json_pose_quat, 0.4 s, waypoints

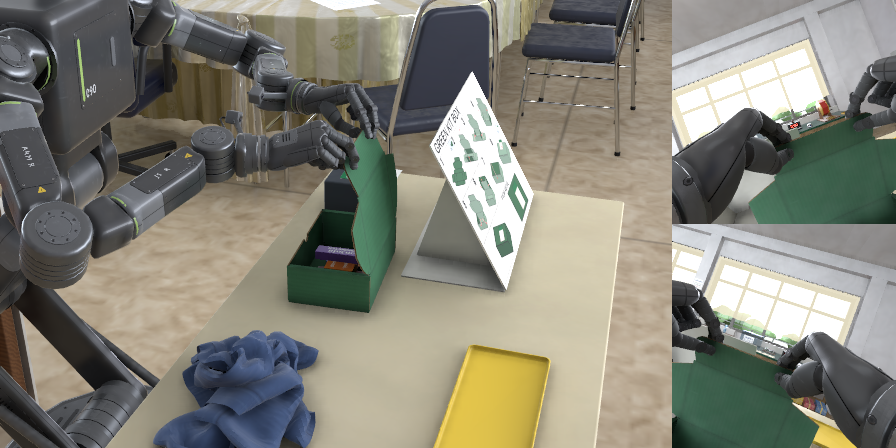R 544 -66 256, 69 41 -59, 65 0 76, 0, tips 16 42 123, 23 54 126, 7 52 125, -10 41 57, -22 41 52. L 545 65 257, 69 -40 -60, -65 0 -76, 0, tips 17 -41 123, 24 -54 126, 6 -51 125, -10 -41 57, -22 -41 52. Base. Camera 877 -1444 869, -22 86 -46, 97 25 0
{"right": {"position": [0.544, -0.066, 0.256], "rotation": [0.153, 0.566, 0.690, 0.424], "gripper": 0.000, "thumb": [0.016, 0.042, 0.123], "index": [0.023, 0.054, 0.126], "middle": [0.007, 0.052, 0.125], "ring": [-0.010, 0.041, 0.057], "little": [-0.022, 0.041, 0.052]}, "left": {"position": [0.545, 0.065, 0.257], "rotation": [0.154, -0.569, 0.690, -0.421], "gripper": 0.000, "thumb": [0.017, -0.041, 0.123], "index": [0.024, -0.054, 0.126], "middle": [0.006, -0.051, 0.125], "ring": [-0.010, -0.041, 0.057], "little": [-0.022, -0.041, 0.052]}, "base": [0.000, 0.000, 0.000]}

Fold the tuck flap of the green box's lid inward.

{"right": {"position": [0.529, -0.066, 0.233], "rotation": [0.243, 0.507, 0.663, 0.494], "thumb": [0.017, 0.046, 0.122], "index": [0.023, 0.051, 0.125], "middle": [0.006, 0.050, 0.124], "ring": [-0.009, 0.042, 0.057], "little": [-0.021, 0.041, 0.052]}, "left": {"position": [0.529, 0.065, 0.233], "rotation": [0.242, -0.508, 0.664, -0.493], "thumb": [0.017, -0.046, 0.122], "index": [0.024, -0.051, 0.125], "middle": [0.006, -0.049, 0.124], "little": [-0.021, -0.041, 0.052]}}
